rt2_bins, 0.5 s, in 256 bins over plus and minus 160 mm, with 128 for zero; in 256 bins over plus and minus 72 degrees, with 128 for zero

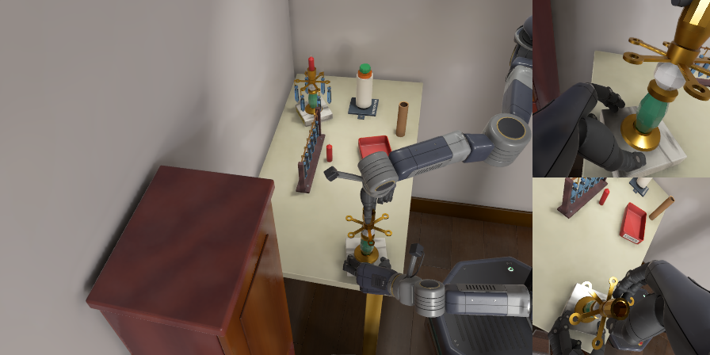R 536 45 206, 6 19 -98, -28 -94 -20, 28, tips 15 23 125, 24 65 125, 7 67 125, -10 43 56, -22 42 51. L 541 82 41, -3 -77 -64, -99 12 -9, 73, tips 21 -4 125, 24 -92 126, 9 -92 125, -10 -41 65, -21 -40 58. Base. Camera 724 829 1215, 5 -68 -73, -99 5 -11

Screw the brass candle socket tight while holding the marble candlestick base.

0 128 128 128 128 128 129 152 128 125 128 128 133 129 127 132 128 128 127 133 128 127 132 128 128 128 128 128 128 58 128 128 128 128 128 128 128 128 128 128 128 127 128 128 128 128 128 128
